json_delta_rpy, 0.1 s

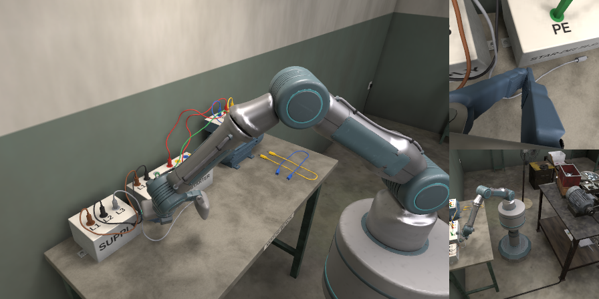R 487 510 51, 56 -12 -82, -22 -98 0, 0. Base. Camera -196 765 731, 70 -50 -52, -56 -83 4

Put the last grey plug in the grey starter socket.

{"arm": {"position": {"x": -0.1, "y": -0.1, "z": -7.2}}}
